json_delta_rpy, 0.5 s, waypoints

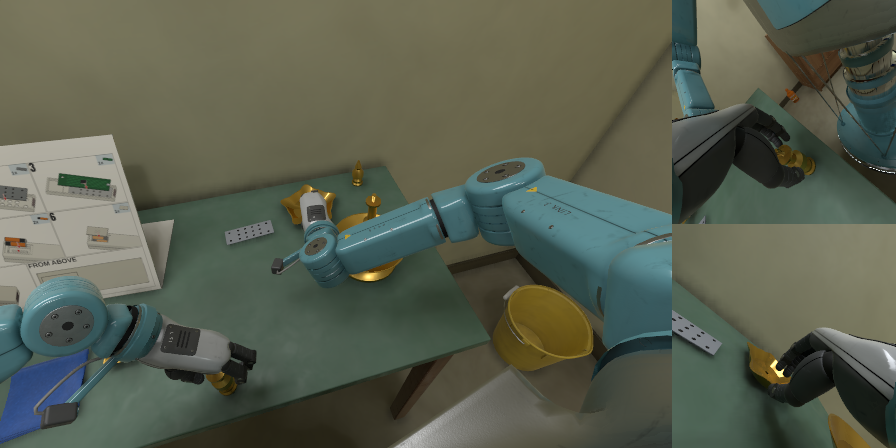R 600 -215 38, 52 -20 -83, 78 -29 56, 22, tips 15 28 124, 21 66 125, 4 66 125. L 348 52 67, 0 0 -100, 38 92 0, 45, tips 15 -17 124, 21 -77 126, 4 -77 125. Base. Head -28 49. Camera 140 -36 573, 58 -31 -75, -46 -89 0

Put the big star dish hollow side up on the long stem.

{"right": {"position": {"x": 7.2, "y": -1.6, "z": -16.6}, "rotation": {"roll": 0.1, "pitch": 0.0, "yaw": 0.1}, "grip": 0.11, "thumb": {"thumb_x": 0.1, "thumb_y": 6.3, "thumb_z": 0.0}, "index": {"index_x": 0.0, "index_y": -5.8, "index_z": 0.1}, "middle": {"middle_x": 0.0, "middle_y": -7.5, "middle_z": 0.1}}, "left": {"position": {"x": 0.8, "y": 0.0, "z": -21.4}, "rotation": {"roll": 0.0, "pitch": -0.2, "yaw": 0.1}, "grip": 0.32, "thumb": {"thumb_x": 0.1, "thumb_y": -8.0, "thumb_z": 0.0}, "index": {"index_x": 0.0, "index_y": 8.9, "index_z": 0.0}, "middle": {"middle_x": 0.0, "middle_y": 7.6, "middle_z": 0.0}}}
